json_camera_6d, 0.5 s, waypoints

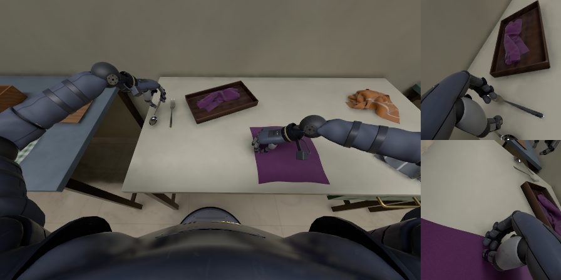R 221 46 620, 0 54 84, -94 -27 18, 4, tips 14 36 124, 23 55 125, 6 56 125, -10 40 66, -22 39 60. L -235 -170 632, 4 48 87, -60 71 -37, 30, tips 15 -25 124, 23 -70 125, 6 -69 125, -10 -40 66, -22 -39 59. Base. Head 0 57. Camera 1401, 0 -54 -84
{"right": {"position": [0.221, 0.046, 0.620], "rotation": [-0.328, 0.796, -0.509, -0.945, -0.274, 0.180], "gripper": 0.004, "thumb": [0.014, 0.036, 0.124], "index": [0.023, 0.055, 0.125], "middle": [0.006, 0.056, 0.125], "ring": [-0.010, 0.040, 0.066], "little": [-0.022, 0.039, 0.060]}, "left": {"position": [-0.235, -0.170, 0.632], "rotation": [0.801, 0.507, -0.319, -0.597, 0.713, -0.367], "gripper": 0.030, "thumb": [0.015, -0.025, 0.124], "index": [0.023, -0.070, 0.125], "middle": [0.006, -0.069, 0.125], "ring": [-0.010, -0.040, 0.066], "little": [-0.022, -0.039, 0.059]}, "base": [0.000, 0.000, 0.000], "head": [0.000, 1.001]}

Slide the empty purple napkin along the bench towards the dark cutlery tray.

{"right": {"position": [0.102, 0.051, 0.619], "rotation": [-0.328, 0.795, -0.510, -0.945, -0.277, 0.176], "gripper": 0.002, "thumb": [0.016, 0.038, 0.124], "index": [0.023, 0.055, 0.125], "middle": [0.006, 0.055, 0.125], "ring": [-0.010, 0.040, 0.065], "little": [-0.021, 0.039, 0.060]}, "left": {"position": [-0.234, -0.180, 0.643], "rotation": [0.686, 0.619, -0.382, -0.727, 0.608, -0.319], "gripper": 0.024, "thumb": [0.015, -0.027, 0.124], "index": [0.023, -0.066, 0.125], "middle": [0.006, -0.068, 0.125], "ring": [-0.010, -0.040, 0.067], "little": [-0.021, -0.039, 0.059]}, "base": [0.000, 0.000, 0.000], "head": [0.000, 1.000]}
